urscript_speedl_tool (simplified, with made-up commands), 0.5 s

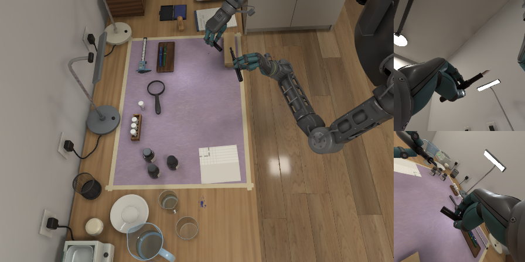R 0 1043 981, -22 97 -6, -74 -21 -64, 13, tips 14 33 124, 24 61 125, 6 60 125, -10 43 55. L 88 991 805, -97 1 -23, -3 98 18, 12, tips 16 -33 124, 25 -59 126, 6 -60 126, -10 -43 56. Base. Camera 1243, -6 88 47, 100 7 0

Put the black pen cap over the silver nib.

right: speedl(in_tool([0.070, 0.004, -0.154, -0.55, -0.43, 0.63]), a=5)
right: rq_move(254)
right: set_thumb([0.000, 0.000, 0.000])
right: set_index([0.000, 0.000, 0.000])
right: set_middle([0.000, 0.000, 0.000])
right: set_ring([0.000, 0.000, 0.000])
left: speedl(in_tool([0.000, 0.000, 0.000, 0.00, 0.00, 0.00]), a=5)
left: rq_move(254)
left: set_thumb([0.000, 0.000, 0.000])
left: set_index([0.000, 0.000, 0.000])
left: set_middle([0.000, 0.000, 0.000])
left: set_ring([0.000, 0.000, 0.000])
set_base([0.000, 0.000, 0.000])
